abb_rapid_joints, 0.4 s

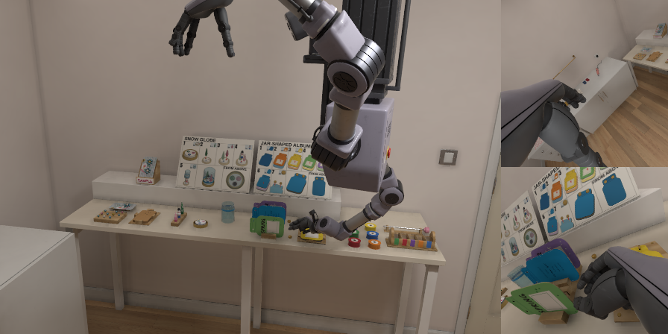R joints -32 20 76 -102 -32 -144, 323 -432 927, 89 9 -44, 9 -100 -3, 12, tips 15 33 125, 22 61 125, 5 60 125, -11 40 66, -27 37 59. L joints 25 136 69 -43 93 166, 293 484 1753, 0 0 -100, -100 0 0, 96, tips 15 12 123, 26 -105 124, 5 -106 125, -16 -106 122, -40 -102 103. Torso joints 754. Base. Camera -166 1358 1783, 35 -89 -29, -93 -37 2
T_ROB_R: MoveAbsJ [-31.6,20.3,75.8,-101.5,-32.1,-143.5], vmax, fine, tool0;
T_ROB_R: g_MoveTo 12.4;
T_ROB_R: Set_thumb [15.1,33.1,124.7];
T_ROB_R: Set_index [21.6,60.6,125.5];
T_ROB_R: Set_middle [5.0,60.4,125.1];
T_ROB_R: Set_ring [-11.3,40.2,65.7];
T_ROB_R: Set_little [-27.0,37.5,59.2];
T_ROB_L: MoveAbsJ [24.6,135.8,69.1,-43.0,92.8,165.6], vmax, fine, tool0;
T_ROB_L: g_MoveTo 96.0;
T_ROB_L: Set_thumb [15.0,12.0,123.1];
T_ROB_L: Set_index [25.9,-105.4,124.4];
T_ROB_L: Set_middle [5.0,-106.2,125.3];
T_ROB_L: Set_ring [-16.1,-106.4,121.7];
T_ROB_L: Set_little [-39.7,-102.0,103.2];
Set_torso [753.6];
Set_base [0.0,0.0,0.0];

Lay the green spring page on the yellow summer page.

T_ROB_R: MoveAbsJ [-29.7,21.1,73.9,-105.2,-30.7,-143.8], vmax, fine, tool0;
T_ROB_R: g_MoveTo 12.8;
T_ROB_R: Set_thumb [15.0,32.8,124.2];
T_ROB_R: Set_index [21.8,60.5,125.5];
T_ROB_R: Set_middle [5.0,60.5,125.7];
T_ROB_R: Set_ring [-11.4,40.2,65.8];
T_ROB_R: Set_little [-27.5,38.2,59.0];
Set_base [0.0,-0.1,0.0];
